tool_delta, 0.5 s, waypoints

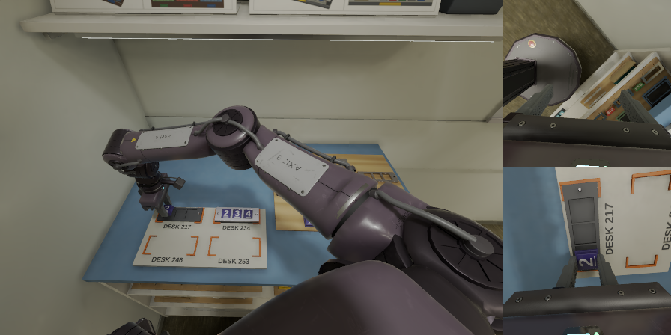R -287 587 372, 1 100 0, -2 0 -100, 32. L -205 613 4, -12 99 0, -62 -7 78, 110. Base. Head -34 46. Camera 643, 0 72 69, 100 0 0

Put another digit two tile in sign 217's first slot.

R499499501500499500490 L499500500500500500500
